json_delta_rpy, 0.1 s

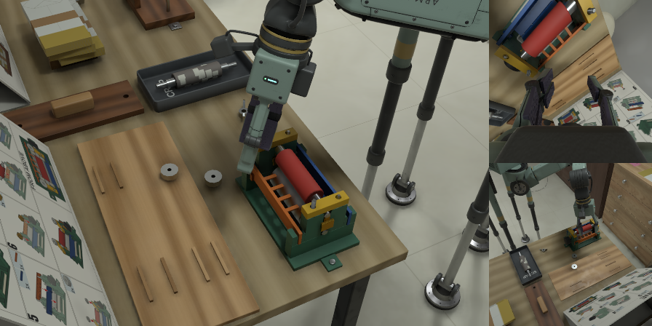R 753 -45 926, 30 -3 -95, 85 46 26, 60. Camera 1224 328 1514, -54 -44 -72, -65 76 2

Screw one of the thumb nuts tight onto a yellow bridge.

{"arm": {"position": {"x": 5.1, "y": -24.1, "z": -8.0}, "rotation": {"roll": -2.5, "pitch": 2.6, "yaw": 10.7}, "grip": 0.46}}
